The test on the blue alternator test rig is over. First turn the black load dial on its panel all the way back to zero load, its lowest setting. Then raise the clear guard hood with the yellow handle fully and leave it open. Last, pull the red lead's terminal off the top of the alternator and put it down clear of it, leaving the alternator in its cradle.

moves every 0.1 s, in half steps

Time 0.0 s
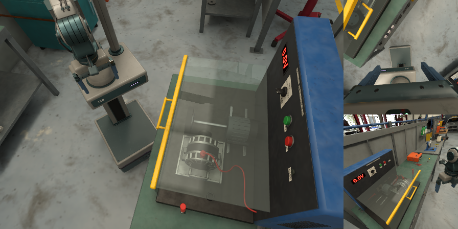C558 R425648373500600500416500446110e386571451

R500500500500500500460
R508500499497498500460
R520502498493498497460
R543502494484494495471
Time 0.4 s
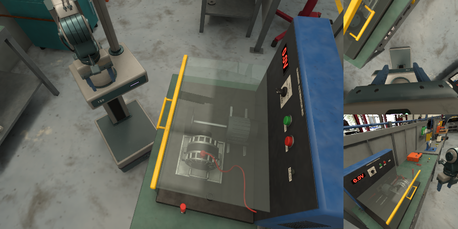C558 R427648373501600497417499445050e386571451

R569504491475490490500
R592504487468488485500
R607504485467490481500
R615504484468492477500
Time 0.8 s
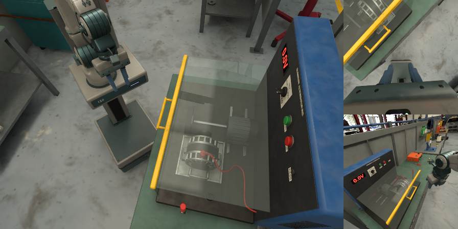C558 R443649371510597479420495440041e385571452

R623504483470492473500
R628504484474492469500
R629504486477494464500
R630504488482496462500
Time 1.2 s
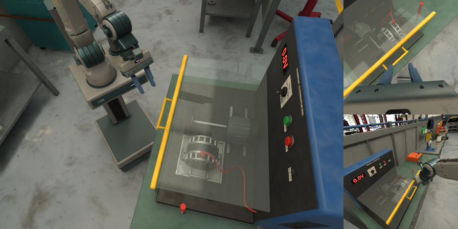C558 R471650367533586462423501436041e389570447

R630502491486496460500
R630502491488496460500
R628502490494496459500
R614500491497496462500
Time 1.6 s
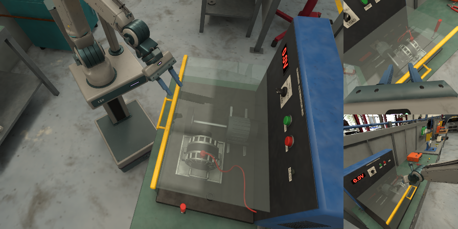C558 R497651366555572458427517434041e397570437

R595500494501498467500
R578498496501498470500
R577500497502498471500
R586502495505496468500
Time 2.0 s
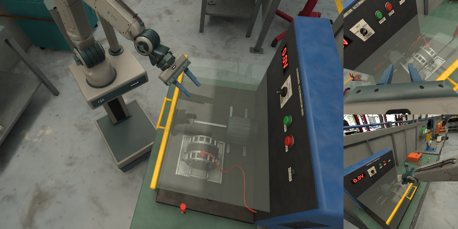C558 R513651365569561460433533433041e405571428

R595502497507496465500
R599500495510496462500
R596498492513496462500e564524452
R595498494516496461500
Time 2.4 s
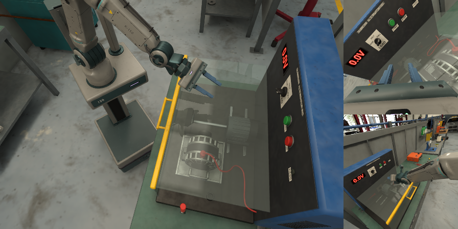C558 R533651364583544466446553435041e417575419

R592498497516494461500
R589498494516494461500
R585496493518494461500
R582496494518494461500
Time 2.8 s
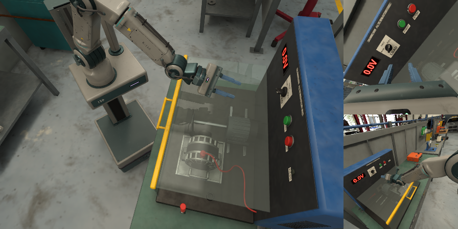C558 R551651364593524474465573441041e430582408

R576496494517494463500
R571496495516494464500
R563496494516494467500
R547496496513494474500
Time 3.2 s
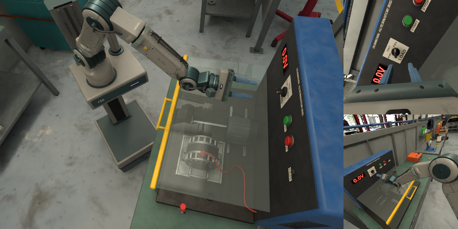C558 R565650363598504480485585449041e441592398

R528498497508496483500
R511498499
hold
hold
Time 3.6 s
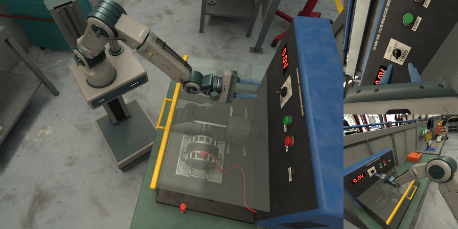C558 R568650363598500481490586451041e444595395

hold
R508494496
R519488492
R537480483500502500500
R549476477500504500500
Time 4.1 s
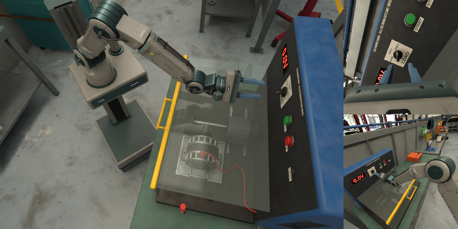C558 R570649362598500481490586451041e445597395

R556478478
R555484482501502498500
R544492487
R530496491500502500500
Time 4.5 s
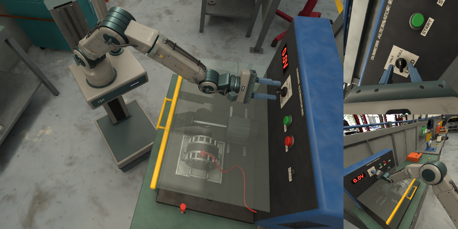C558 R582645358598500479490587451041e451602393

R514498496
hold
hold
R498500499500500500460
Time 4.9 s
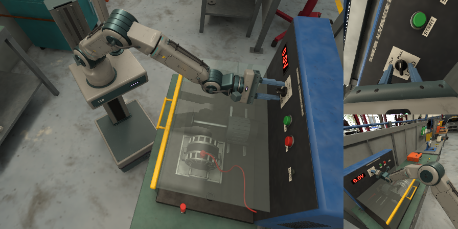C558 R584645357598500478489586451041e452603393

hold
hold
hold
R500498500497500500500
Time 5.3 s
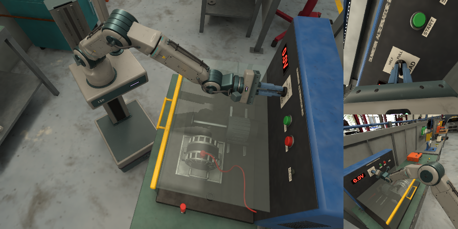C558 R584645357598500478489586451010e452603393

R500498500482500503500
R500498500460500509500
R500498500438500514500
R500500500422500517500e519494541
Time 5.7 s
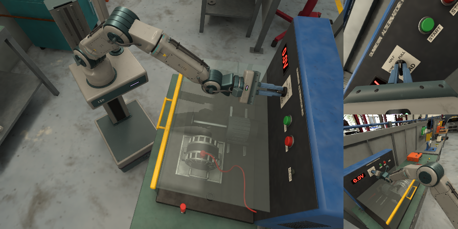C558 R584645357598500478485571431010e453603396

R500500500417500518500
R500500500415500519500
R500500500415502519500
R500500500415502519500
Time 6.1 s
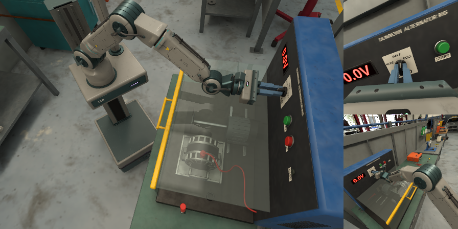C558 R584645357598500479479519404010e457602404

R500500500415502519500
R500500500415502519500
R500500500415502519500
R500502500415502519500
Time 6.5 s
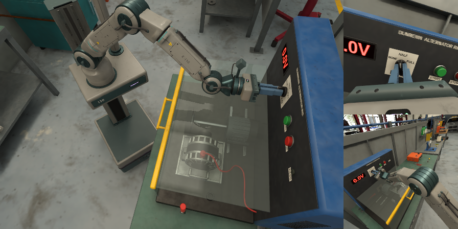C558 R584644357598500479481459411010e460603411

R500502500415502519500
R500502500418502519500
R500502500435502514500
R500502500456502511500
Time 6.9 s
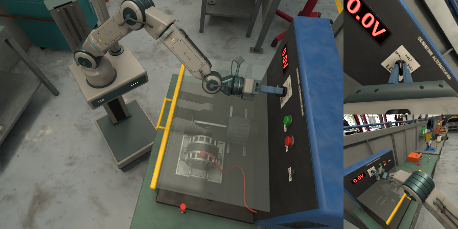C558 R584644357598500479489417446010e464604417

R501502498478502505500
hold
hold
R501502498497502500526
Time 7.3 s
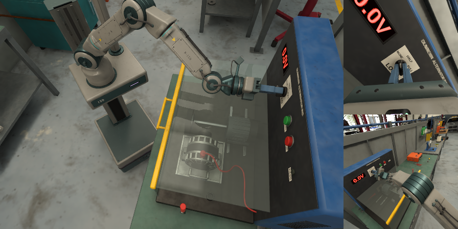C558 R584644357598500479490412453010e464604418

hold
hold
hold
R494498501
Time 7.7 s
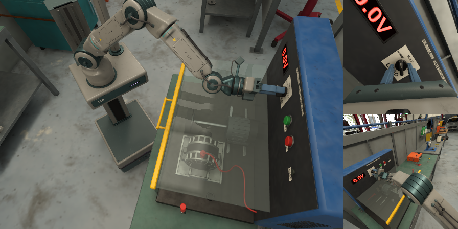C558 R584645357598500479490412454036e465605419

R483500502502502501500
R467500507503504505500e482474519
R446500510503510512500
R430504513497514520500
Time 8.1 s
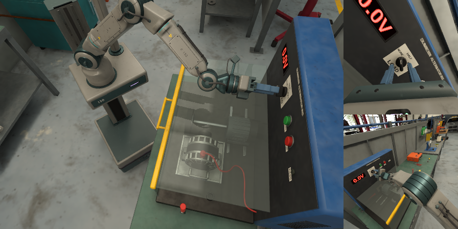C558 R578645358597504476492412453036e461600422

R417506511492518527500
R413508507489520532500
R408510506487518536500
R407510505488516537500
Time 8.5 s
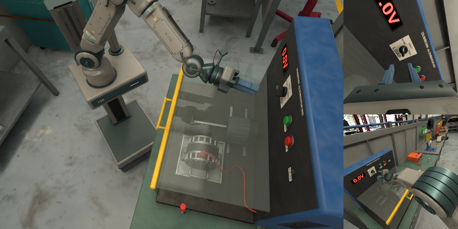C558 R561646360590521463505409460036e450588431

R402510501490514538500
R399508501490512538500
R395508500490508541500
R392510501495504542500
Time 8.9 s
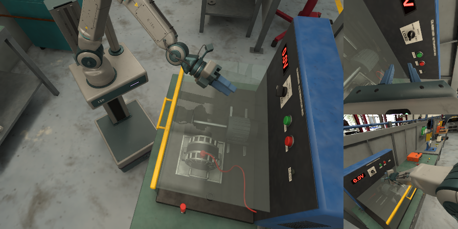C558 R541648360579540454525410465036e435580436

R389510501498502542500
R389508501499498540500
R408506503501496534500
R428502501503496525500
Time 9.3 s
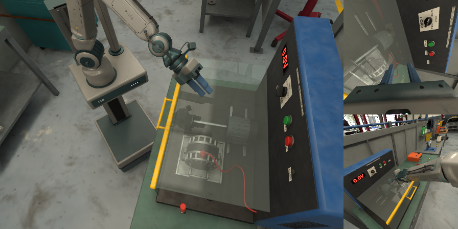C558 R520650361566559454548419466036e416573430

R441504504504496521500
R444504509503494518500
R430508508505492522500
R408512506510488529500
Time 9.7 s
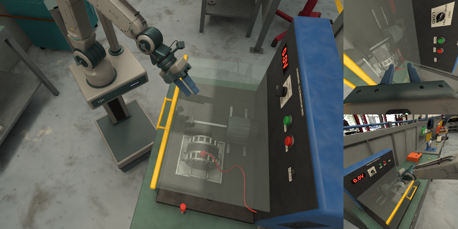C558 R507651361559569458560428466036e406571429

R396522509515484532500
R393528512518482532500
R404540511518482532500
R418550509519482533500
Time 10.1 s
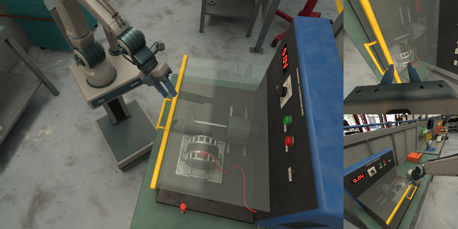C558 R487656364546584472578446467036e398570432

R439560505519482533500
R461566504517482534500
R476568504517482534500
R486566504516480531500
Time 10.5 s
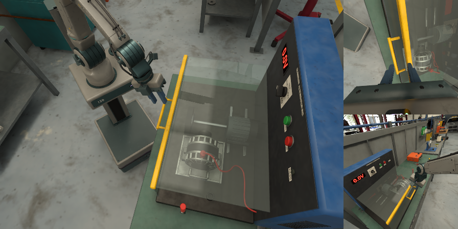C558 R478667365531594486590466472036e404571426

R492566504514484524500e558514459
R500564500509490515500
R507564501
R510564497500498503500
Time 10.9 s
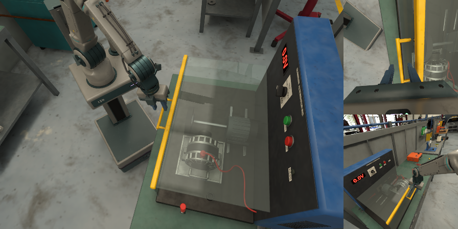C558 R477682365517598496596482478036e415574419

R510560497
R510550497
R507534498
hold
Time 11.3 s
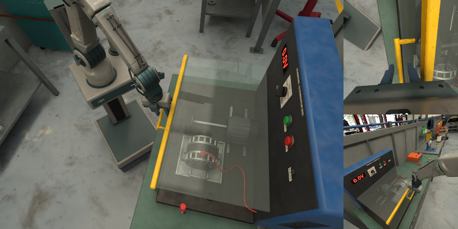C558 R479692365517599496596483479036e421577414

hold
hold
hold
R500500500500500500464
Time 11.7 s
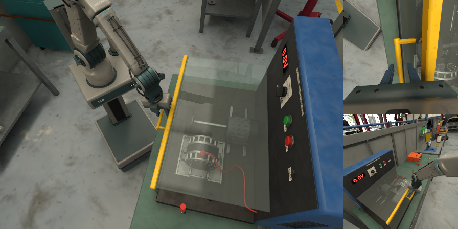C558 R479693365517599496596483479036e421577414

hold
hold
hold
R502498501
R500484500500500497500
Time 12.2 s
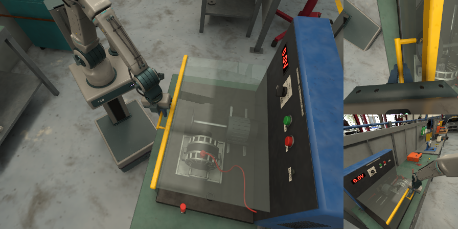C558 R479693365517599496596483479012e421577414

R499466502498500493500
R499432502497500488500
R500404500495502483500
R506384499495502481500
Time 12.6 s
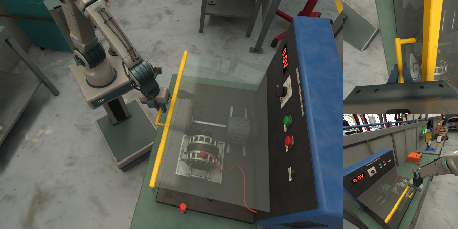C558 R478682365523597495595476480012e413574419

R512378497496502479500
R518372497495502478500
R524372496495500478500
R532376495495502478500
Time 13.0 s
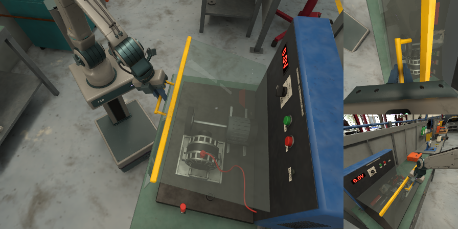C558 R482658364537593492591462481012e402571427

R538382494495502478500
R545384492495502478500
R550386492495500478500
R557388489495500478500
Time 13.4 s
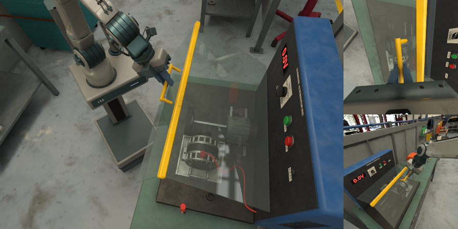C558 R490635362549586490584450482012e399570430

R563392489495502478500
R570396487495502478500
R575400486494500475500
R582406484494500475500
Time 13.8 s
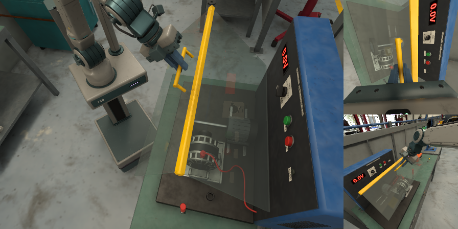C558 R502615359561578487576437484012e402571428

R587410485496500476500
R593416482495500478500
R599420482496500476500
R603426480496500476500
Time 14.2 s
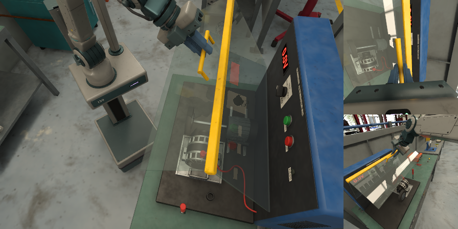C558 R519597356572568484567427486012e411573422

R604432478496500476500
R600442480495502478500
R592452481496502479500
R578464486498500483500
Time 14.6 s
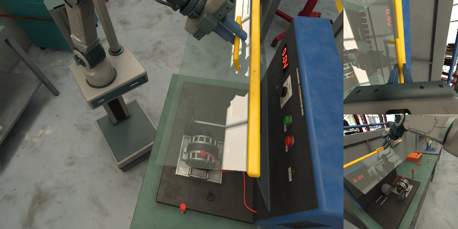C558 R536586352579558482557419488012e423578413

R566474488498500486500
R552480490499500489500
R542486492497500490500
R527492496
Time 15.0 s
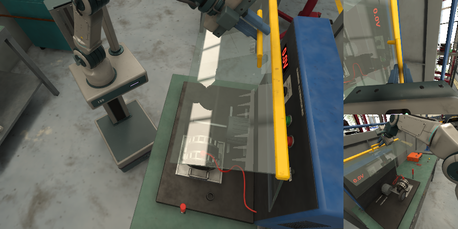C558 R547581350584552482551415489012e432582408

R514498498
R507502501500500497500
hold
hold
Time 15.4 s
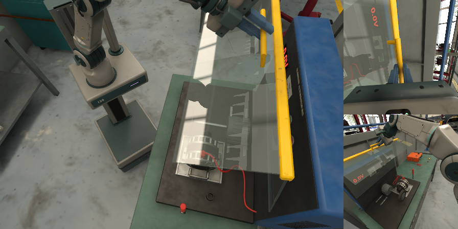C558 R549580349584551481549414490012e432583408

hold
R504502501500500500516
R499498502
R486492504
R469488503
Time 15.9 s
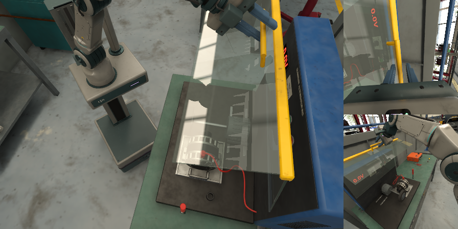C558 R548579350584551482550414490028e432582409

R443478508
R419474512504504501500
R397488507510510503500
R386510499515516504500
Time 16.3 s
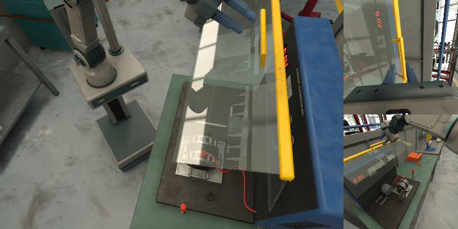C558 R533575352584551480549414486028e419576415

R384526492518520507500
R384530492519520505500
R386534489521522506500
R390544484522524507500
